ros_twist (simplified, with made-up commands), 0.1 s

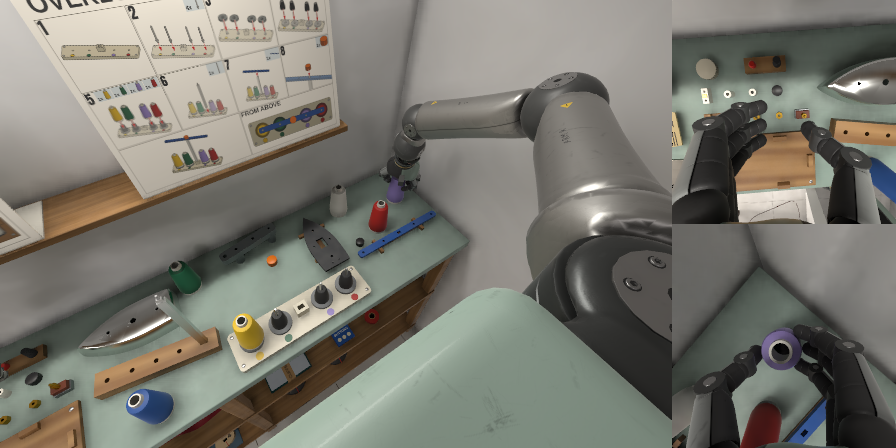R 607 -593 91, 30 -31 -90, -70 -72 1, 44, tips 0 -33 145, 23 19 147, 0 29 147, -23 18 147. L 561 439 151, 29 -4 -95, -14 -99 0, 39, tips 0 29 145, 23 -28 146, 0 -28 146, -23 -28 147. Base. Camera 119 -41 754, 53 -34 -78, -54 -84 0

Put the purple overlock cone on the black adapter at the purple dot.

right_twist: {linear: {x: 0.000, y: 0.000, z: 0.000}, angular: {x: 0.00, y: 0.00, z: 0.00}}
right_gripper: {position: 0.040}
right_thumb: {thumb_x: 0.000, thumb_y: 0.019, thumb_z: -0.011}
right_index: {index_x: 0.000, index_y: -0.023, index_z: 0.000}
right_middle: {middle_x: 0.000, middle_y: -0.013, middle_z: -0.007}
right_ring: {ring_x: 0.000, ring_y: 0.039, ring_z: 0.000}
left_twist: {linear: {x: 0.000, y: 0.000, z: 0.000}, angular: {x: 0.00, y: 0.00, z: 0.00}}
left_gripper: {position: 0.040}
left_thumb: {thumb_x: 0.000, thumb_y: 0.000, thumb_z: 0.000}
left_index: {index_x: 0.000, index_y: 0.000, index_z: 0.000}
left_middle: {middle_x: 0.000, middle_y: 0.000, middle_z: 0.000}
left_ring: {ring_x: 0.000, ring_y: 0.000, ring_z: 0.000}
cmd_vel: {linear: {x: 0.000, y: 0.000}, angular: {z: 0.00}}
